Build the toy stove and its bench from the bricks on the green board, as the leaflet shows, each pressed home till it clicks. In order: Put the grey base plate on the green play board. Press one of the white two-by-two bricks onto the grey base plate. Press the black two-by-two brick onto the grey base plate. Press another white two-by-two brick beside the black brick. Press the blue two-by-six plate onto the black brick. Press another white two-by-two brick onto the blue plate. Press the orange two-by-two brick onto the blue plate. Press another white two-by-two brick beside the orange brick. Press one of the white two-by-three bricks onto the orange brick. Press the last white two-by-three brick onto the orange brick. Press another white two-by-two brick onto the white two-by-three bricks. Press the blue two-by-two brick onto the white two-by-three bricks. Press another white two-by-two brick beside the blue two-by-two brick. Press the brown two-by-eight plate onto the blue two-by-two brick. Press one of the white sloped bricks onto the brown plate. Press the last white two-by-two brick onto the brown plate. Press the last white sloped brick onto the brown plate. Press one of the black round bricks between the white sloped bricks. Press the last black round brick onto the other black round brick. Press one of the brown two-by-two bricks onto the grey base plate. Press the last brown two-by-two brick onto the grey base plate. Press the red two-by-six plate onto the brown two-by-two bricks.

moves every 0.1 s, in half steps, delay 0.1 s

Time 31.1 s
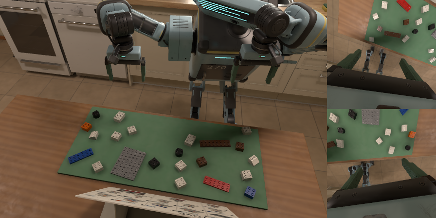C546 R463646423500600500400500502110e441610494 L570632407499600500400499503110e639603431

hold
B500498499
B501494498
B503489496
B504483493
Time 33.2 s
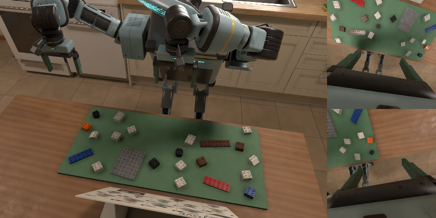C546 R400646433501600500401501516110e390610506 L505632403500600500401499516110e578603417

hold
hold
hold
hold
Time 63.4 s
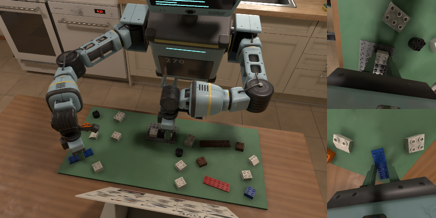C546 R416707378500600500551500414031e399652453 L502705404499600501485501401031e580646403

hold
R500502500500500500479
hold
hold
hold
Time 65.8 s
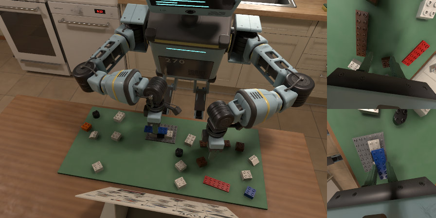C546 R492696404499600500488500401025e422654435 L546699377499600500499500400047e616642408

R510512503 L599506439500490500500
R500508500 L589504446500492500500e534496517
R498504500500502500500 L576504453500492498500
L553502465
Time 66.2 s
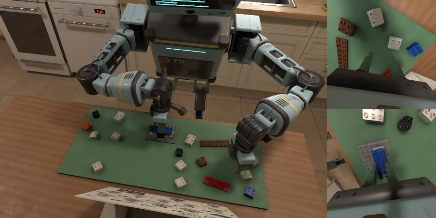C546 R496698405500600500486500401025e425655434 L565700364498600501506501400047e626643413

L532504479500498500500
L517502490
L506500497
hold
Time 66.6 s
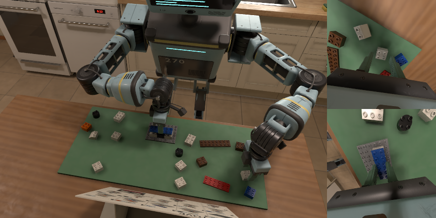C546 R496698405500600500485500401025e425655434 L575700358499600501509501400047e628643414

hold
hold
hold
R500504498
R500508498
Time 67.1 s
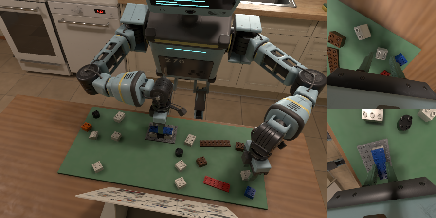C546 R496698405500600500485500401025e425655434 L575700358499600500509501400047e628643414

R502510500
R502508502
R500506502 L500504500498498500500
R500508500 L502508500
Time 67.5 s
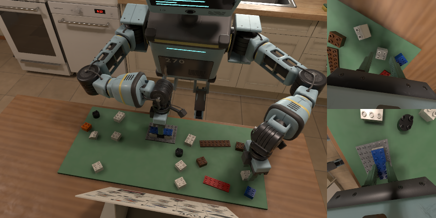C546 R496700405500600500485500401025e425656434 L575700358499600500509501400047e628643414

R500516500 L502512500
R500524500 L500514500
R500534500 L500516500
R500540500 L500518498
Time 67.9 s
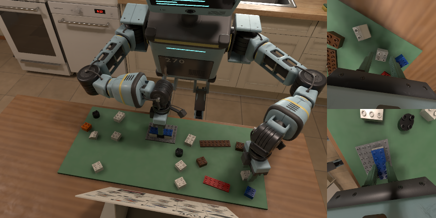C546 R496700405500600500485499401025e425657434 L575702358499600499510500400047e629644414

R500524500 L500516496
R500504500 L500514496
R500500500 L500508498
hold
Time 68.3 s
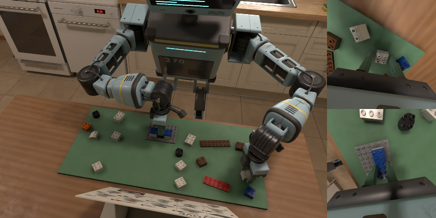C546 R496701405500600500485500401025e425657434 L575706358499600500510500400047e629645414

hold
L500500500500500500469
hold
L500500500
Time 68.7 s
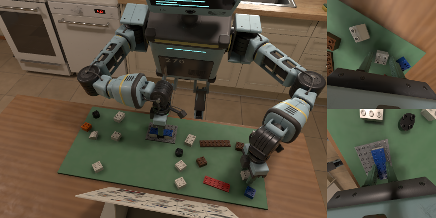C546 R496701405500600500485500401025e425657434 L575706358499600500510500400046e629645414

hold
hold
hold
R500500500502500500515 L498492500
L490484505
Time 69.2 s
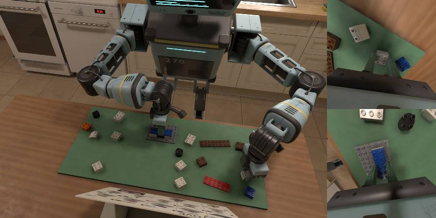C546 R496701405500600500485500401025e425657434 L575706358499600500510500400031e629645414

R500500500500500500500 L466478521500504500500
L437476540500506500500
R498488500 L411474554500508500500
R494478501 L397476562502510500500e458484478
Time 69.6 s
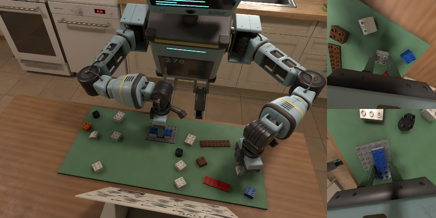C546 R496701405500600501485501401040e425657434 L568702362499600500508500400031e627644413

R476476502500502500500 L394480566502512500500
R450482507500504500507 L392482568500512500500
R418490508500508500500e435486538 L392482568500512500500
R395498512500510500500 L394484566500512500500
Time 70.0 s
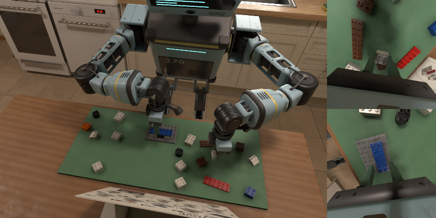C546 R490696406500600500484500401047e420655436 L545697377499600500499500400031e616641408

R385502513500510500500 L392486566500512500500
R385506515500512500500 L392486566500510500500
R385506513500514500500 L394488566500510502500
R385508513500514502500 L397492564500510502500e409490494
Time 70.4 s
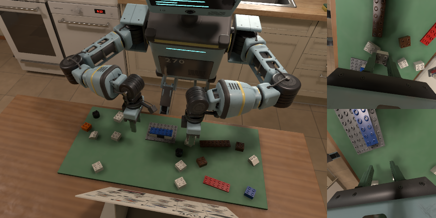C546 R466697408500600500476500403047e402654450 L521694392500600500490500400031e598640404

R385510513500512502500 L418500550500508500500
R385510513500512500500 L445506533500504500500
R385512513502512500500 L474512519
R387510513500512500500 L492512505
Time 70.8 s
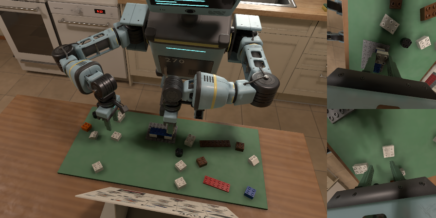C546 R440699411500600500466500406047e389653468 L504693403500600500485500401031e581639403

R399508511500510500500e472482563
R417508510500508502500
R438506506500506502500
R462504504500504500500
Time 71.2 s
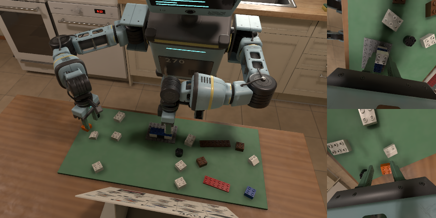C546 R418701413500600501459501409047e383650482 L503695404499600500485500401031e580640403

R482502502
hold
hold
hold
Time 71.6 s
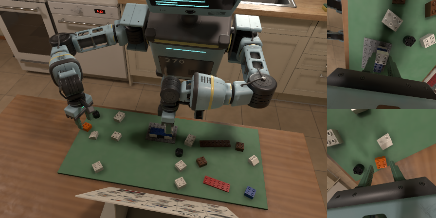C546 R413701414500600501457501410047e382649485 L503695404499600500485500401031e580640403

L500506500
L500510502
L500510502
L500506500
R500504500 L500506500
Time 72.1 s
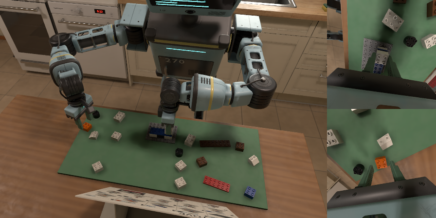C546 R413701414500600501457501410047e382649485 L503696404499600500485500401031e580641403

R502508500 L500508500
R502512500 L500514500
R500514500 L500518500
R500516500 L500526500
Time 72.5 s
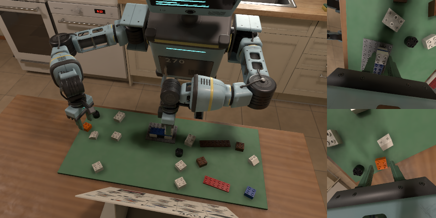C546 R413703414500600501457501410047e382650484 L503697404499600500485500401031e580641403

R500516498 L500526500
R500514498 L500516500
R498512498 L500506500
R498508498 L500504500
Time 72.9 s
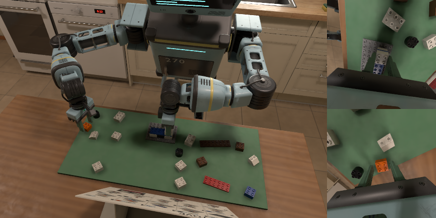C546 R414706414500600501457501410047e383651485 L503698404499600500485499401031e580642403

L500502500
hold
R502500500500500500469
hold
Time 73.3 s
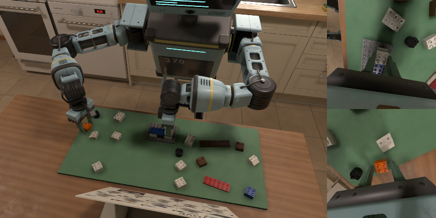C546 R413707414500600501457501410047e382651485 L503698404499600500485500401031e580642403

R500500500
hold
hold
hold
L500502500502500500516
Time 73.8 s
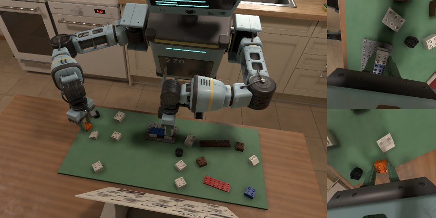C546 R413707414500600501457501410031e382651485 L503698404499600500485500401031e580642403

hold
L500502500500500500500
L500500500
R502492500
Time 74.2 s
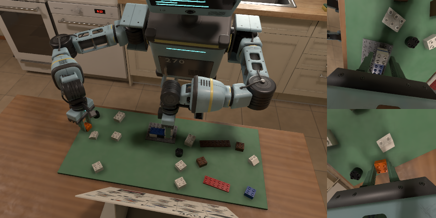C546 R413707414500600501457501410031e382651485 L503699404499600500485500401047e580642403

R504480500500498500500
R518470498500496500500 L500492500
R542462496500494500500 L500478498
R572460491500492500500 L501470490500504500500
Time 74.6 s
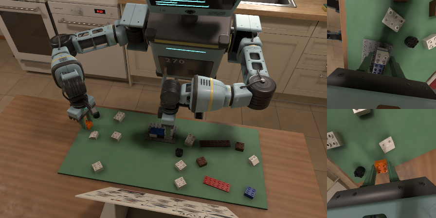C546 R416702414500600500459500409031e383650484 L503697404499600500485500401047e580642403

R601466487500490500500e522498438 L506472473500510500500
R619474485500488500500e533500423 L513484445500524500500
R623482487500488500500e541506418 L518498412500540500500
R623488487500486498500e550508415 L520510392500552500500
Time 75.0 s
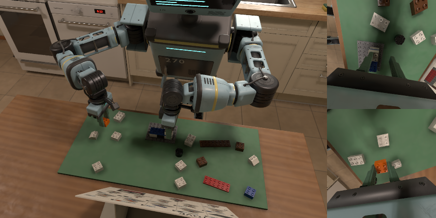C546 R439695411500600500467500406031e387650471 L504692395499600500471500404047e581639403

R623490487502486498500e558508414 L522520388500560500500
R625492486500486500500e570506411 L522522386500562500500
R623496487500488500500e577504417 L522526388500562500500
R623496487500488500500 L520524396500556500500
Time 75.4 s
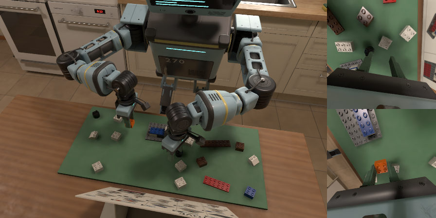C546 R466693408499600501477500403031e400652452 L509696370499600501433500426047e580641403

R623500487500488498500e588490428 L518520408498546500500
R609504488500490498500e579478440 L513516428498536500500
R579508491500494500500e561486460 L508510451498522500500
R546512496500496500500 L504506474498512500500
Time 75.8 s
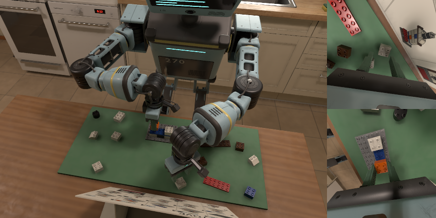C546 R491693406499600501485501401031e419650436 L513700352499600501413500450047e570643405

R518514498
R502512500 L500502498
hold
hold
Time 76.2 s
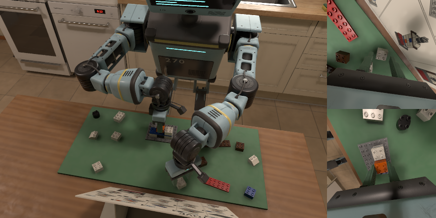C546 R495696405499600501486501401031e424650433 L513701349499600501412499453047e567644405

hold
R502502498
R504506498500502500500
R504508500
R502508500 L500502500
R502508500 L500504500
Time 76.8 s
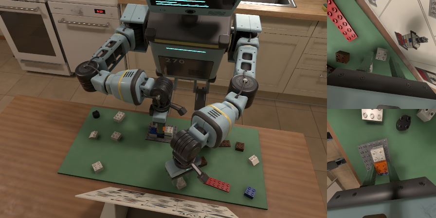C546 R496697405499600501485501401031e424651433 L513701349499600500412499453047e566643405

R502508500 L498506500
R500512500 L498510500
R498518500 L500514500
R498526500 L500516498
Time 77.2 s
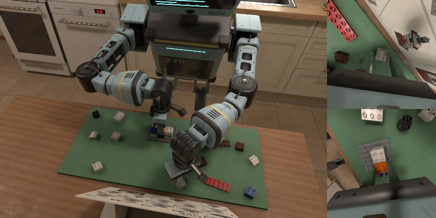C546 R496698405500600501485501401031e425652433 L513702349499600500412499453047e566644406

R500526500500500500500 L500516498
R500516500 L500516498
R498504500 L500514498
R498502500
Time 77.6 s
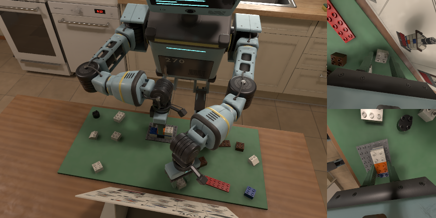C546 R496699405500600500485500401031e425652433 L513705350499600500412499453047e566646406

hold
R500502502 L500498500500500500469
hold
hold
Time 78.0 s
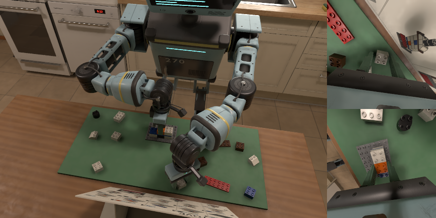C546 R496699405500600500485500401031e424652433 L513706349499600500412499453040e566646406

R500502500
hold
hold
R500500500500500500500
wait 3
R500500500500500500516
hold
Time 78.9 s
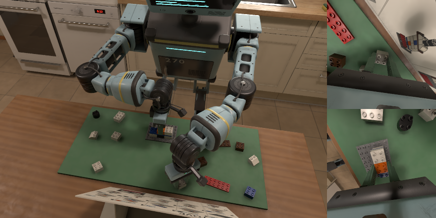C546 R496699405500600500485500401031e424652433 L513706349499600500412499453031e566646406

hold
hold
R500496500 L500496500
R498484500 L498486502500496500500
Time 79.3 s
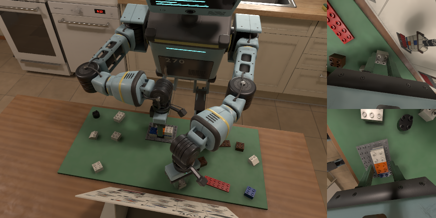C546 R496699405500600500485500401047e424652433 L513706349499600500412499453031e566646406

R488476505500494500500 L493474513500490500500
R465476515500482500500 L483464536500482500500
R436482528500466500500 L471460559500472500500
R405492541500446500500 L460462584500460500500
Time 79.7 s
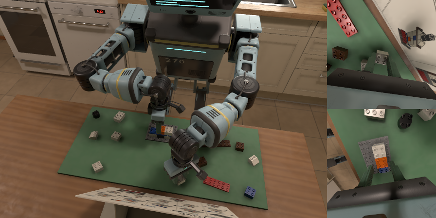C546 R492695407500600500491500400047e421650435 L511701353499600500416499446031e569644405

R388502551500430500500 L451468601502452500500
R382506553502420500500 L448472607502448500500
R382510553502418500500e411490601 L450476607502448500500
R382512553500416500500 L448480609500448500500
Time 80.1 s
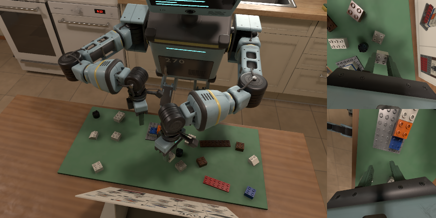C546 R470694417500600500539500408047e401650451 L501694373499600500438500422031e573640404

R388510551500422500500 L448486609500450500500
R402510543500436502500 L448494607502452500500
R423510535500452502500 L456502592502460500500
R444506523500466502500 L472512563500474500500
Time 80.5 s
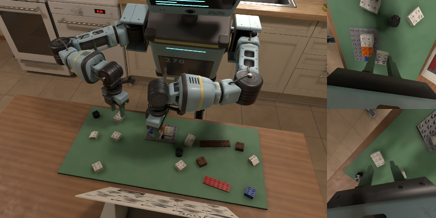C546 R446697427500600500582500443047e385648476 L490690397499600500471500404031e567638405

R467502513502480500500 L485520532500486500500
R488502505 L495522511
L498518502
R500500500
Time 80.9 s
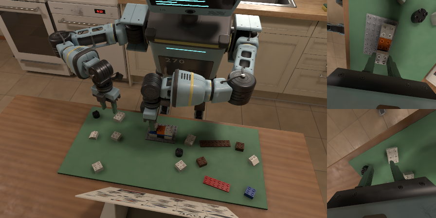C546 R437698431500600501591500458047e382647485 L486694407500600500484500401031e564640406

L500502500
hold
hold
L504504500
L506506499500498500500
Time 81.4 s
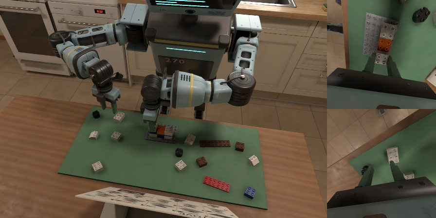C546 R437698431500600501591500458047e382647485 L486695407499600500484500401031e564641406

L506508499
L504508500
L502508498
L500508498
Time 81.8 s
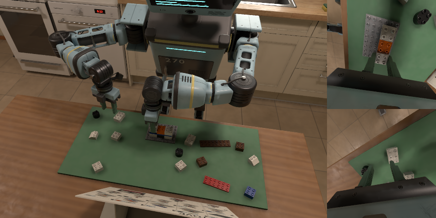C546 R437698431500600501591500458047e382647485 L487697407499600501485500401031e565642406

L500512500
L500518500
L500526500
L500526500
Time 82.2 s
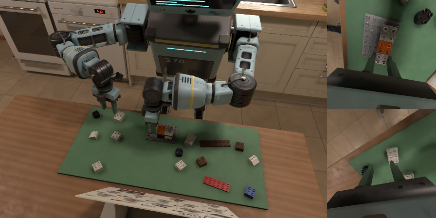C546 R437698431500600501591500458047e382647485 L487698406499600500485500401031e565642406

L500516500
L500506500
L500504500
L500502500
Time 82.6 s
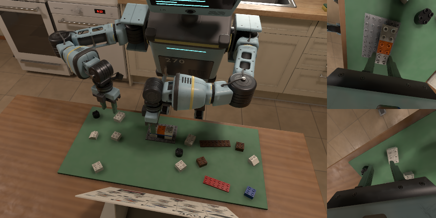C546 R437698431500600501591500458047e382647485 L487698406499600500485500401031e565642406

hold
hold
L500502500502500500516
hold
hold
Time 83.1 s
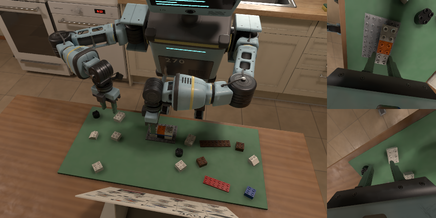C546 R437698431500600501591500458047e382647485 L487698406499600501485501401039e565642406

hold
R506502497
R518506496
R530512495 L500492500
